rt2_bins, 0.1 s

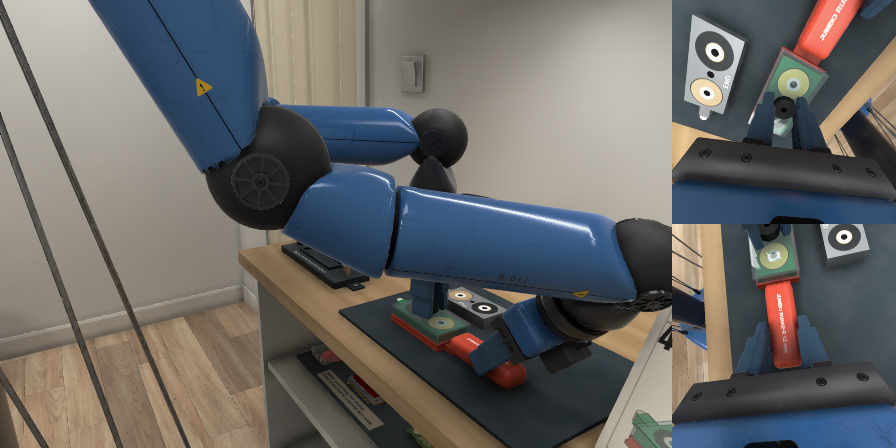R 493 -244 30, -8 66 -75, 99 11 0, 33. L 480 -122 47, -1 0 -100, -92 -39 1, 24. Base. Camera 123 -668 364, 36 88 -30, 92 -38 -2

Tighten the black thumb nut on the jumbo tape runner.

0 128 128 128 128 128 128 255 128 128 128 128 128 86 255 128 128 128
